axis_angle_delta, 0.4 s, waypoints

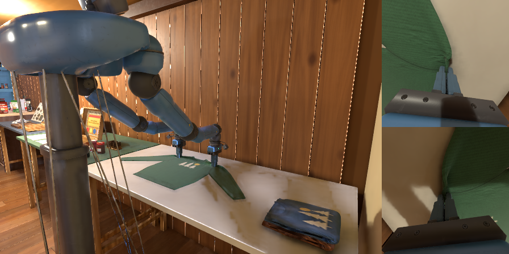R 680 -146 15, 0 0 -100, -100 0 0, 7. L 678 144 14, 0 0 -100, 100 0 0, 7. Base. Camera -429 -811 482, 78 60 -17, 61 -79 0

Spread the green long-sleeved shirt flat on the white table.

right position: 0.0 0.0 0.4; rotation: -0.26 0.97 0.02 0.1; gripper: 0.8
left position: 0.0 0.0 0.4; rotation: -0.02 0.98 -0.18 0.1; gripper: 0.8
base: 0.0 0.0 0.0
